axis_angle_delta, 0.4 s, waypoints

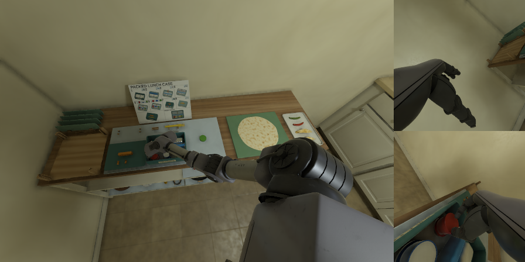R 596 -233 89, 28 -9 -96, 59 80 9, 11, tips 14 27 125, 22 63 125, 5 43 69, -11 41 61, -27 38 55. L 386 238 296, 52 30 -80, -83 -7 -56, 96, tips 15 12 123, 26 -105 124, 5 -106 125, -16 -106 122, -40 -102 103. Base. Camera 191 -60 952, 23 -45 -86, -89 -46 0

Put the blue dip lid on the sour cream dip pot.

right position: -5.2 -2.2 3.6; rotation: -0.56 -0.75 0.34 2.3; gripper: 2.5; thumb: 0.1 -0.9 0.0; index: 0.1 1.2 0.0; middle: 0.0 0.1 0.6; ring: 0.0 0.0 0.5; little: 0.0 0.0 0.4
left position: 0.0 0.0 0.0
base: 0.0 0.0 0.0
